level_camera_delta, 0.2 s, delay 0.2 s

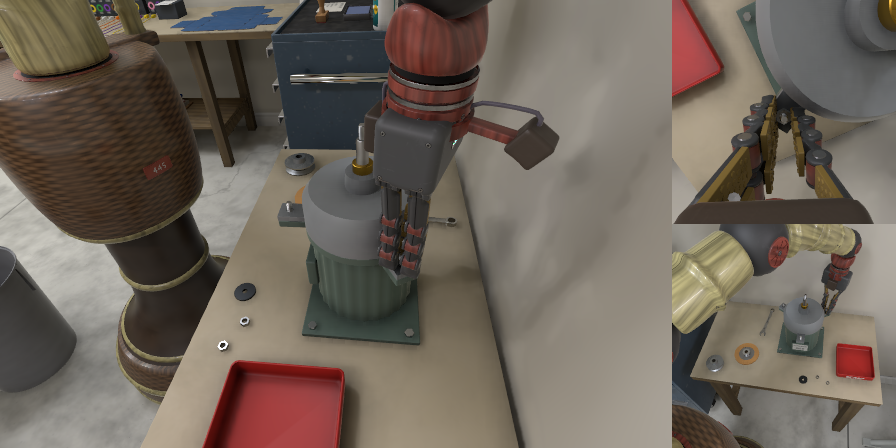R 59 293 282, -3 100 7, 49 -5 87, 13. Camera 1191, -4 66 75, 100 6 0

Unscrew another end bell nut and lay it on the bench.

R500500500502492500496
